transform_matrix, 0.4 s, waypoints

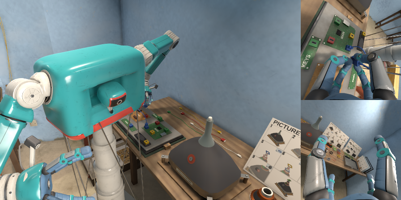R 439 -319 454, 53 84 -7, 85 -53 1, 126, tips 0 -73 123, 72 0 123, 0 72 123, -72 0 123. L -51 379 153, 55 -47 -69, 60 -34 72, 12, tips 0 18 122, 4 0 116, 0 -7 117, -18 0 122. Base. Camera 742 -454 801, -59 65 -47, 74 67 0
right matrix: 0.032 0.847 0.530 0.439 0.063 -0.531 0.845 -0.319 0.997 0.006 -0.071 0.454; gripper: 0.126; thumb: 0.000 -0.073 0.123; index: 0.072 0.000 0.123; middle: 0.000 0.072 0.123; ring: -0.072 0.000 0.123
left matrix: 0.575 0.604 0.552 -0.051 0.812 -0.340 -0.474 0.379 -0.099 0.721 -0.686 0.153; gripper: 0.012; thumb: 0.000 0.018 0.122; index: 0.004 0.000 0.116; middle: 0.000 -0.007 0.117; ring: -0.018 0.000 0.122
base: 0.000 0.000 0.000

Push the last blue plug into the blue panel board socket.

right matrix: 0.032 0.847 0.530 0.438 0.063 -0.531 0.845 -0.319 0.997 0.006 -0.071 0.454
left matrix: 0.223 0.718 0.659 -0.085 0.924 0.060 -0.377 0.309 -0.310 0.693 -0.650 0.127; gripper: 0.000; thumb: 0.000 0.005 0.116; index: 0.000 0.000 0.113; middle: 0.000 -0.001 0.113; ring: 0.004 0.000 0.110
